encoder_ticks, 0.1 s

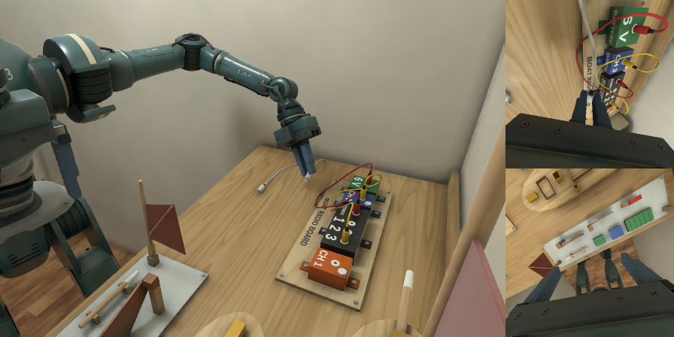R joints 109 18 -82 92 -71 103 -103, 416 -26 292, 0 0 -100, 0 -100 0, 110. L joints 82 100 -95 93 -67 46 -110, 423 551 97, 57 -20 -80, 82 3 57, 12. Torso joints 409. Base. Camera 815 -73 516, -59 64 -49, 74 68 -1
3292,2252,1116,3091,1244,3220,879,110,2982,3185,972,3107,1284,2569,796,12,409,0,0,2048

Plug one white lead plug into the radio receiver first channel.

3292,2252,1116,3091,1243,3219,879,110,2971,3170,991,3158,1152,2487,724,0,409,0,0,2048
